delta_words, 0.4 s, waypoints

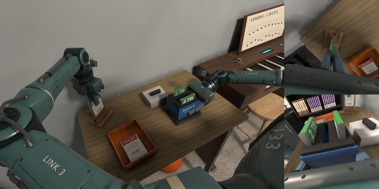R 142 514 473, -84 34 -42, -45 0 89, 88. L -233 449 457, 0 100 1, 91 0 -41, 9. Base. Camera 553, -5 68 73, 100 8 0

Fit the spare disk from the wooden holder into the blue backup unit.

R right 0 tipaway 0 close 10 L right 32 up 53 away 1 cw 6 close 9 B500500500
